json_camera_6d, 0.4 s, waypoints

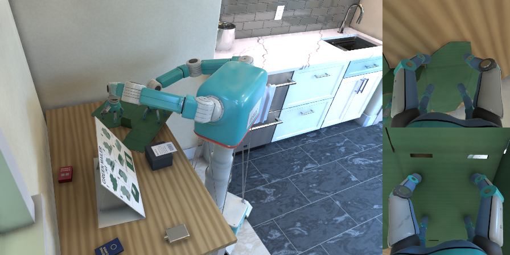R -230 -70 1775, -7 79 61, 46 57 -68, 118, tips 0 -66 123, 65 0 123, 0 66 123, -65 0 123. L -463 -64 1661, -26 67 69, -86 16 -48, 81, tips 0 49 123, 46 0 123, 0 -45 123, -43 0 123. Base. Camera 1870, 7 -78 -62
{"right": {"position": [-0.230, -0.070, 1.775], "rotation": [0.887, -0.230, 0.401, 0.456, 0.573, -0.681], "gripper": 0.118, "thumb": [0.000, -0.066, 0.123], "index": [0.065, 0.000, 0.123], "middle": [0.000, 0.066, 0.123], "ring": [-0.065, 0.000, 0.123]}, "left": {"position": [-0.463, -0.064, 1.661], "rotation": [0.433, 0.723, -0.538, -0.863, 0.161, -0.478], "gripper": 0.081, "thumb": [0.000, 0.049, 0.123], "index": [0.046, 0.000, 0.123], "middle": [0.000, -0.045, 0.123], "ring": [-0.043, 0.000, 0.123]}, "base": [0.000, 0.000, 0.000]}

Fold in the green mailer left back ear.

{"right": {"position": [-0.229, -0.062, 1.782], "rotation": [0.887, -0.235, 0.397, 0.456, 0.570, -0.683], "gripper": 0.118, "thumb": [0.000, -0.066, 0.123], "index": [0.062, 0.000, 0.124], "middle": [0.000, 0.066, 0.124], "ring": [-0.068, 0.000, 0.123]}, "left": {"position": [-0.463, -0.051, 1.670], "rotation": [0.440, 0.707, -0.553, -0.868, 0.179, -0.463], "gripper": 0.068, "thumb": [0.000, 0.042, 0.123], "index": [0.038, 0.000, 0.123], "middle": [0.000, -0.038, 0.123], "ring": [-0.035, 0.000, 0.123]}, "base": [0.000, 0.000, 0.000]}
